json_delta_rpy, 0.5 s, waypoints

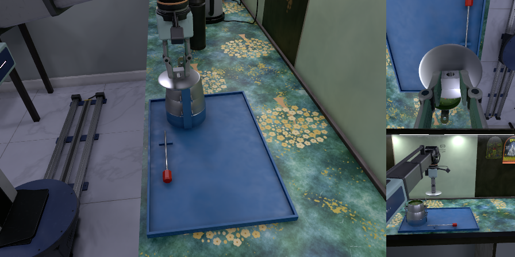R 740 -209 241, 0 -1 -100, -100 -5 0, 25. Camera 726 -807 574, 5 75 -66, 99 -10 -4

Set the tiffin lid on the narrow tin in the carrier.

{"arm": {"position": {"x": 15.5, "y": 113.8, "z": -27.2}, "rotation": {"roll": 0.3, "pitch": 0.1, "yaw": -1.6}, "grip": 0.00}}
